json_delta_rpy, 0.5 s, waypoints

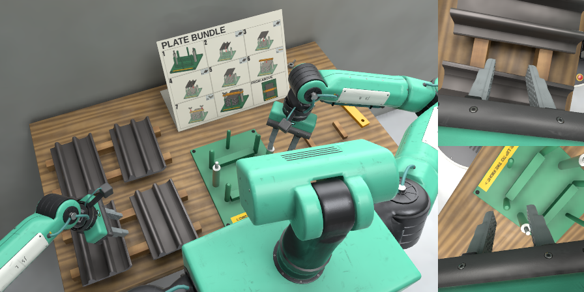R 382 -202 216, -11 22 -97, 69 72 9, 41. L 407 247 87, 0 -52 -86, -100 1 -1, 41. Base. Camera -77 217 1100, 50 -26 -83, -42 -91 3

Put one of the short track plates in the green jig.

{"right": {"position": {"x": 8.6, "y": 145.2, "z": -44.4}, "rotation": {"roll": 5.1, "pitch": 8.9, "yaw": -30.8}}, "left": {"position": {"x": -2.9, "y": -3.2, "z": -12.9}, "rotation": {"roll": 0.2, "pitch": 0.5, "yaw": 0.0}}, "base": {"forward": -0.1, "left": 0.1, "turn_left": 0.0}}
